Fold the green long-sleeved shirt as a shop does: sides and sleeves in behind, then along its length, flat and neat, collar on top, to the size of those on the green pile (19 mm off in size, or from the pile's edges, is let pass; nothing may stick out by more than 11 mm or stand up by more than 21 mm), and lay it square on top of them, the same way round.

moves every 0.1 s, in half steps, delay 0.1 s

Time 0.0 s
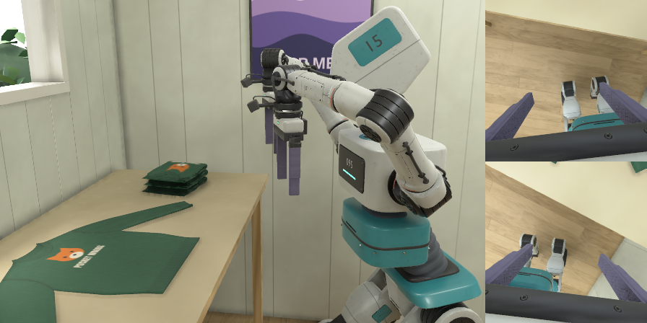C515 R524584603500600500488500599128e555534669 L528592532500600500488500599128e568539469

hold
B503500504
B510500514
B520500527
B529501539
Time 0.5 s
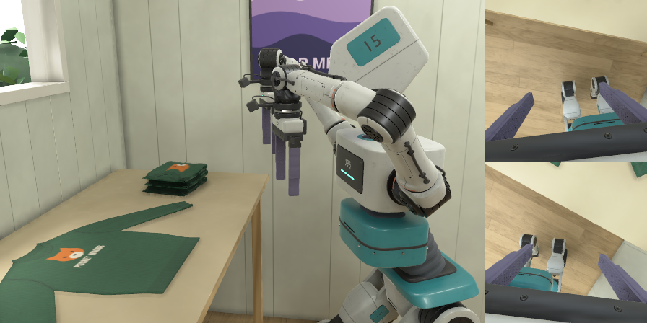C515 R520583600500600500485500599128e552534667 L527592529500600500485500599128e568539468

R497502497 L498502498 B538502550
B544503560
R498500498 B549503567
L500500498 B552503571
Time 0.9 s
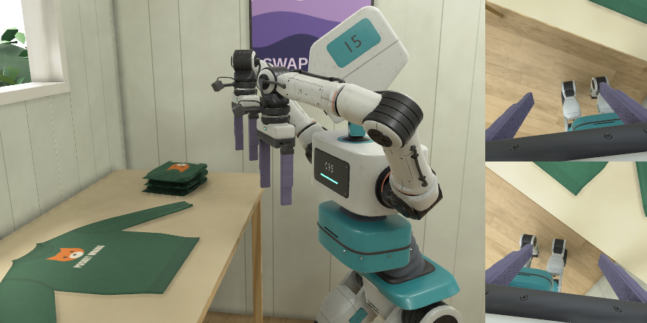C515 R499584581500600500469500595128e523534654 L518592512500600500469500595128e568539460

B553503573
B553504572
B551504569
B546503563
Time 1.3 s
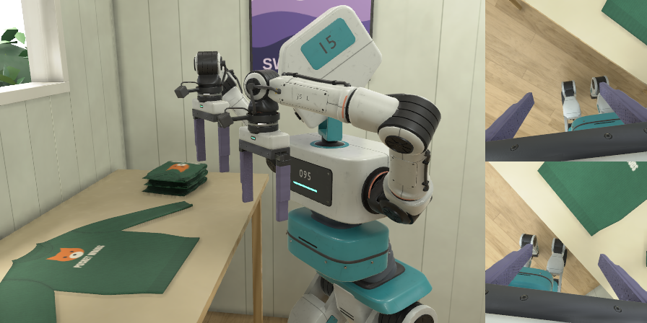C515 R477584550500600500448500586128e483534626 L510592487500600500448500586128e572539447

B540502555
B533501545
B525501534
L500500502 B515501522
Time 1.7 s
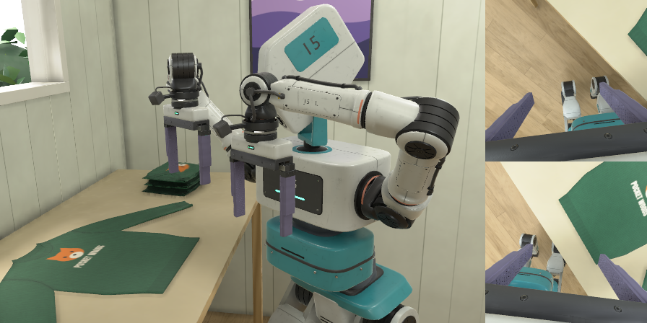C515 R466584525500600500435500576128e458534599 L509592468500600501435500576128e576539438

B506500508
R501500504 B501500495
R499500504 B500500485
B502500475
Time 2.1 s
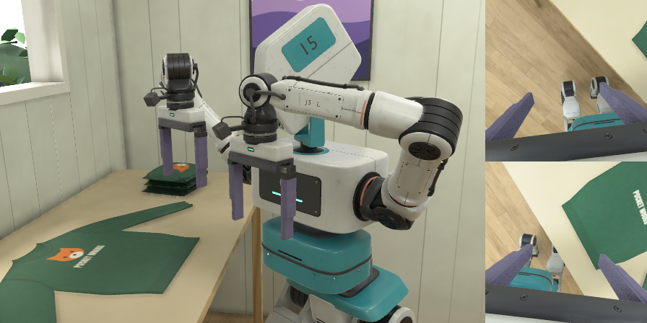C515 R465584521500600500434500575128e453534593 L508592465500600500434500575128e576539436

L498500500 B504499465
B504499456
R500500502 L498500502 B505500449
B505500441
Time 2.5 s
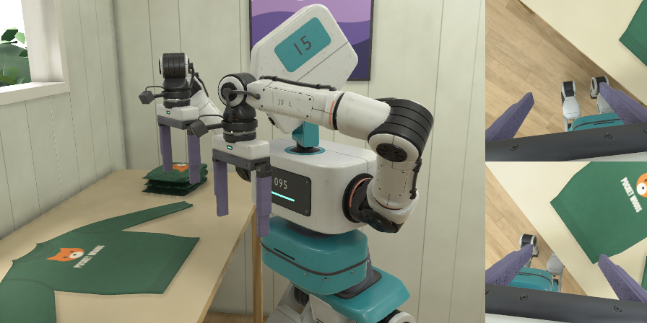C515 R461584532500600500444500583128e458534603 L497592471500600500443500582128e564539434

R500500500 B506500435
B506500430
R500500502 L500500502 B507500426
B507499423
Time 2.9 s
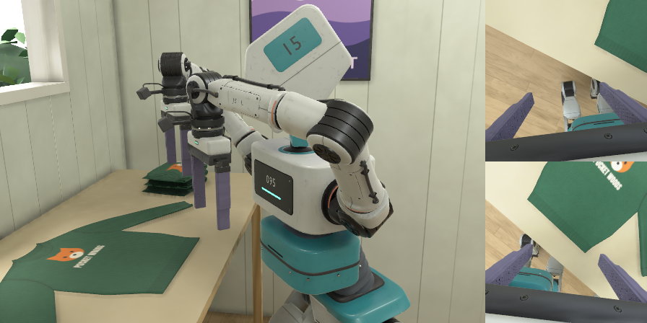C515 R458584550500600500462500592128e469534620 L481592483500600500462500592128e539539433

B507499422
B506499423
B506500425
B506500428
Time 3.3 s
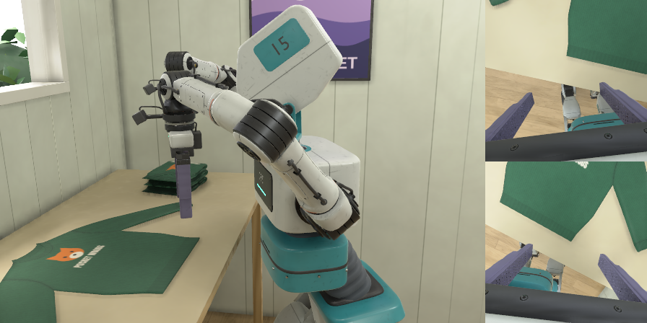C515 R459584572500600500485500599128e487535637 L465592501500600500485500599128e510539438

B506500432
B506500437
B505500444
B504499452
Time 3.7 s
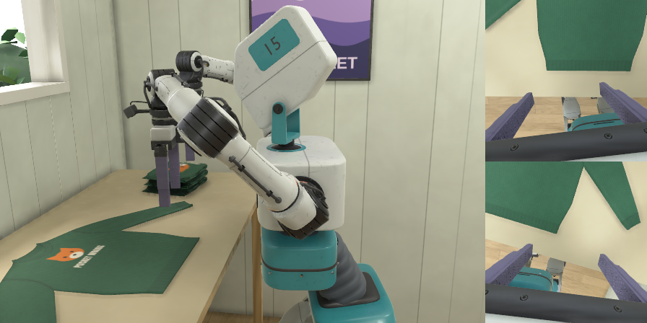C515 R464584587500600500504500600128e505535647 L456592517500600500503500600128e485539449

B503499461
B503500470
R498500498 L500500498 B502500480
B501500490
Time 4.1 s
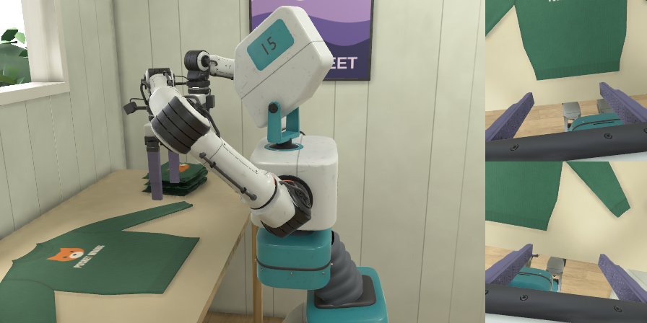C515 R469584598500600500517500599128e517535652 L452592529500600500517500599128e472539457

L500498498
hold
hold
hold
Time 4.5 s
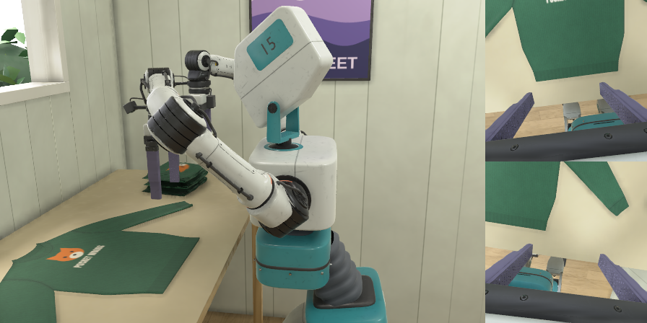C515 R469584599500600500518500598128e519534652 L452592530500600500518500598128e471539458

R497504497500502500492 L496502499500502500492
R477520485500516500500 L481518494500516500500
R456540474500530500483 L466534489500530500483
R448548468500536500500 L458542485500536500500
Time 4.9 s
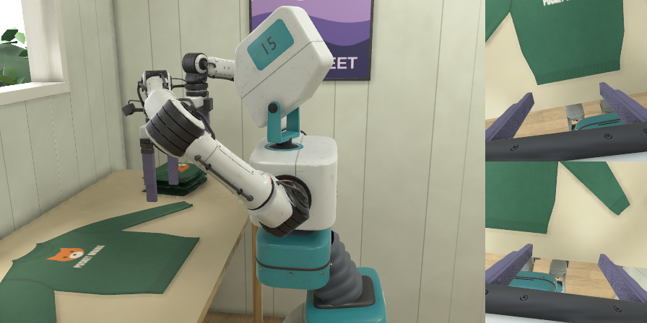C515 R466587596500600500526500596128e517534651 L449595529500600500526500597118e470540458

R449548469500536500476e464492466 L460542485500538500492
R453548470500536502500e467492464 L464540488500536500500
R455546470500538502491e468496467 L464540488500536502491
R457546472500536502500e466500466 L464540488500536502500
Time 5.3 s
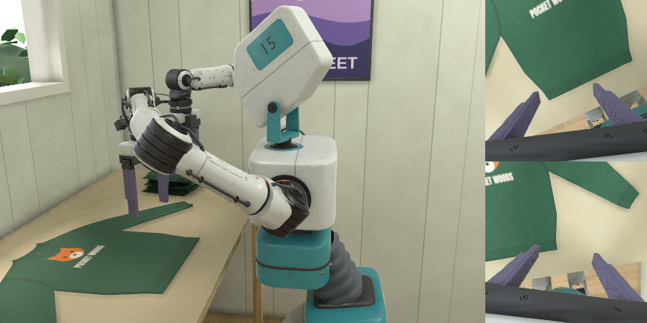C515 R455598589500600500553500585094e509533643 L440604526501600500552500585094e464547456

R459546473500536502492e468502467 L466540489500536500492
R460546475498536502500e468504469 L470538489500536500500
R462546476498536502491e470506469 L472538490500536502491
R466546478500536502500e470506467 L472540490500536502500
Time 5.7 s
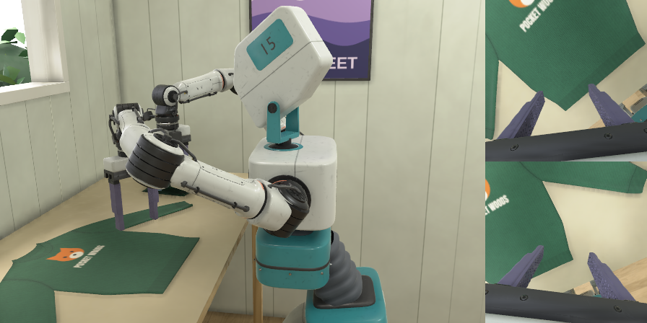C515 R445608584500600500574500567077e501533635 L433613523501600500574500567077e461554454

R468544479500536500491e472506467 L473540490500536500492
R469544481500536502500 L475538491500536500500
R473544482500536502492 L477538493500538500491
R475544482500536502500e470522485 L479538493500538502500
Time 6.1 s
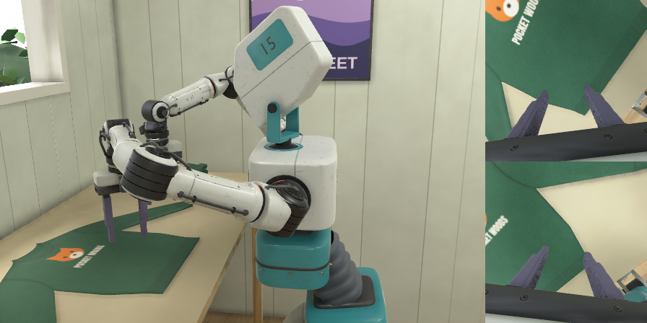C515 R438618579500600500590500543060e494535628 L427622521501600500590499543060e458560453

R477544483500536502494e470526489 L481538494500536502494
R481544486500532500500 L483538492500532500500
R483544486500530500494 L483538492500528500494e495516495
R482544488500528502500e476520489 L485540495500528500500e497514497
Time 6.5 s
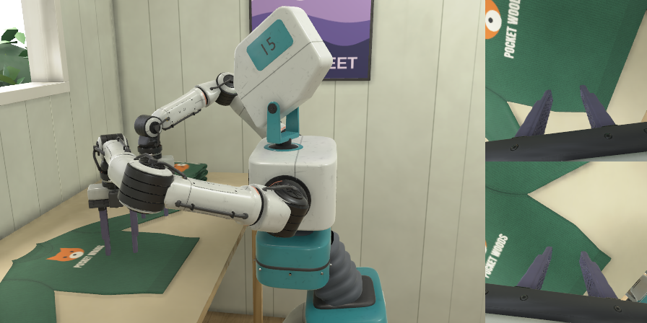C515 R434628575501600500598499518048e488539624 L423630519500600500598500518048e456565452

R484544488500526502494e476526497 L485538495500528500494
R486544489498528500500e479524493 L487538495500526500500
R486542491500528500494e479524491 L489536494500526502494
R490542492500528500500e480528500 L491538496502528500500
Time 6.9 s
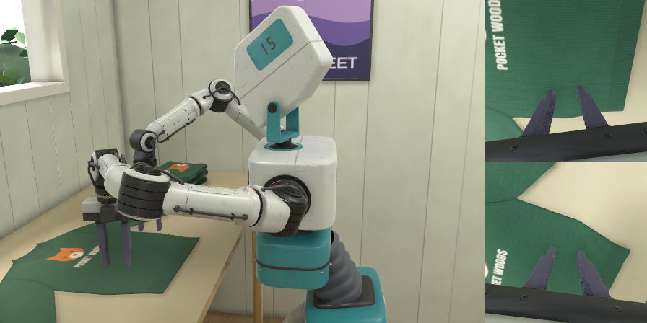C515 R430637573500600500600500499042e482544621 L420638518501600500600499499042e455569452

R491538492500526502500e481528504 L492534498500526500500
R495524497500514502500 L496522499500516500500
hold
R502500500500500500500
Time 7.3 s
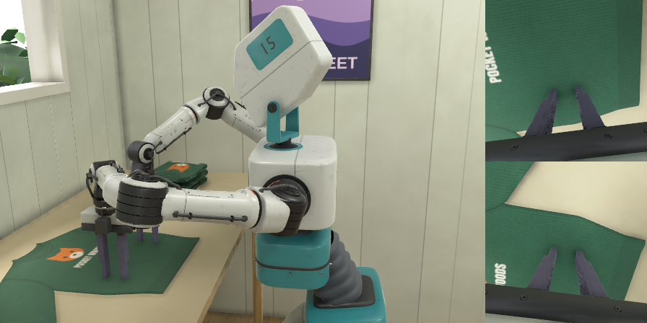C515 R429645572500600500598500481036e478550621 L418645518500600500598500481036e454573452

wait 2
R500500500 L500502498
R500502500 L500504498
L500504500
R500502500 L500504500
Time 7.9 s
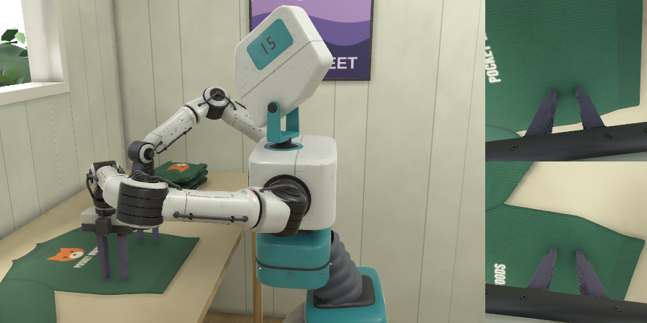C515 R429645572500600500598500481036e478550621 L419645517500600500598500481036e454573451

R500502500 L500506500
L500506500
R500502500 L500504500
L500504500
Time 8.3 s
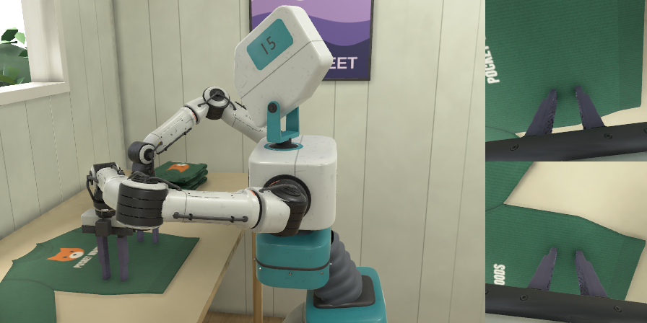C515 R429645572500600500598500481036e478550621 L419646518500600500598500481036e454573451

R500502500
R500502500
R498502500
R498502500
R500502500
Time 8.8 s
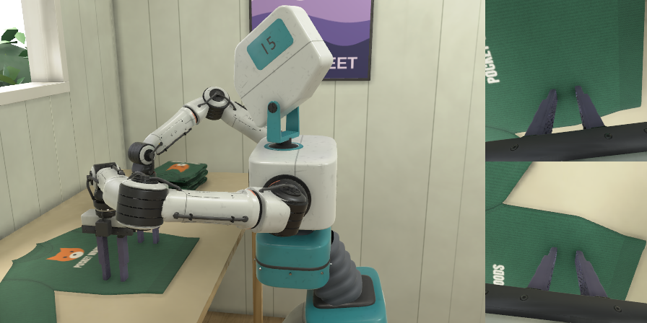C515 R429646572500600500598500481036e478550621 L419646518500600500598500481036e454573451

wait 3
R500502500
R500504500
hold
R500504500
R500506500 L500506500
hold
R502504500 L502504500
R504506499 L506504499
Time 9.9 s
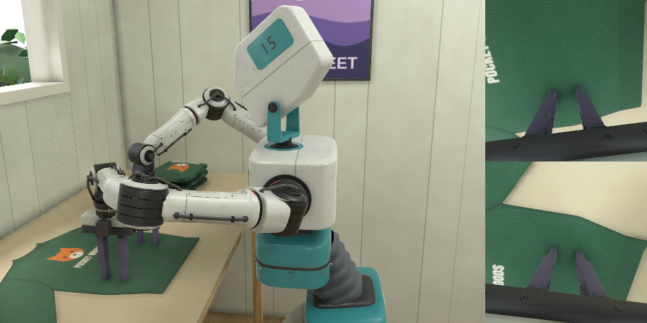C515 R429646572500600500598500481036e478550621 L419646518500600500598500481036e454573451

R511506498 L511506498
R517504496 L515506497
R521504496 L522504494
R526506495 L526506493
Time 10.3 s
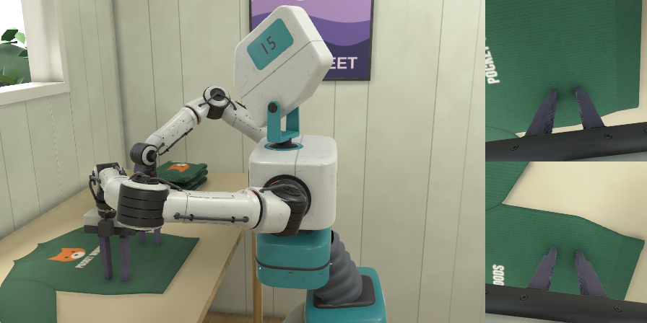C515 R430646571499600500598501481036e479550621 L420646517500600500598500481036e454573450

R530506494 L530506494
R534504493 L532506495
R539504492 L534506493
R539506492 L539506492
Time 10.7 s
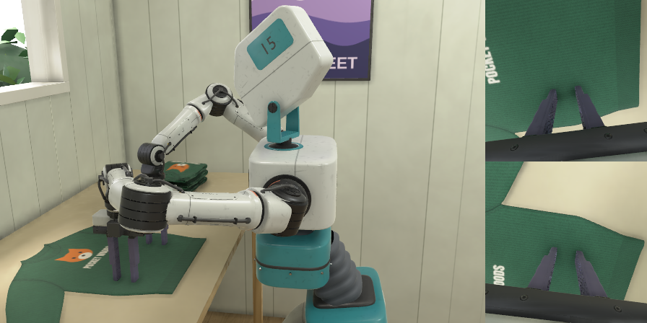C515 R436646570499600500598501481036e481547622 L426646516500600500598501481036e456573447

R541504492 L543506491
R542504493 L541506490
R528504496 L526506493
hold
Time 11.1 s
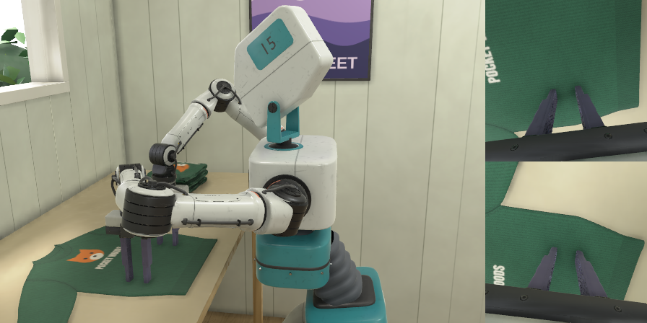C515 R445646569499600500598501481036e483544623 L434646515499600500598501481036e458574443

hold
R504504499 L504506499
R513504497 L515506497
R524504495 L526506495
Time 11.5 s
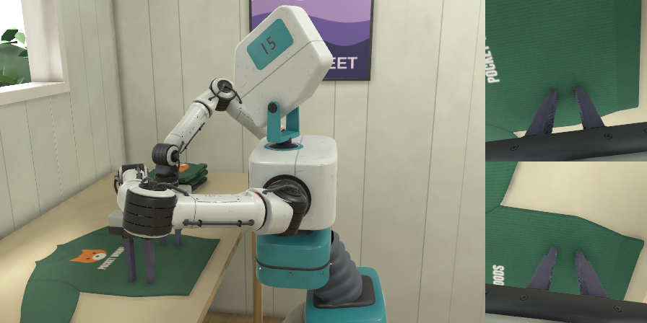C515 R446646568500600500598500481036e484544623 L436646514500600500598500481036e459574443

R530504494 L530506494
R530504494 L530506492
R530504494 L530506492
R532504495 L530506492
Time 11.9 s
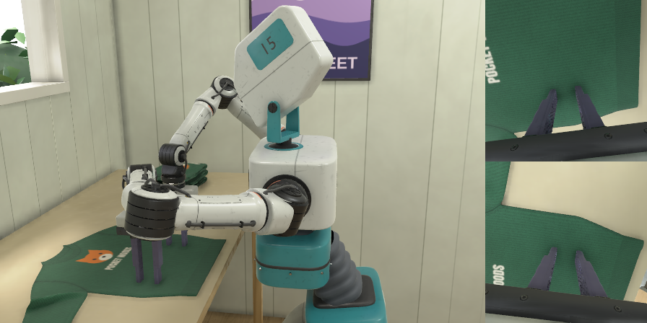C515 R450646567499600500598501481036e485542623 L440646514500600500598500481036e460574441

R532504495 L530506494
R530504494 L530506494
R530504494 L530506492
R532504495 L530506492
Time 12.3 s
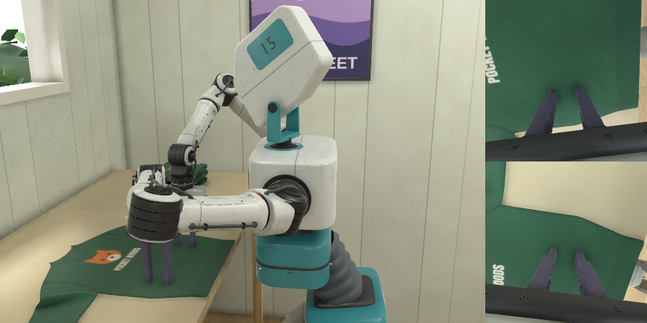C515 R457646566499600500598501481036e487540623 L446646512500600500598501481036e462574438

R532504495 L530506492
R530504494 L530506494
R530504494 L530506494
R530504494 L532504493
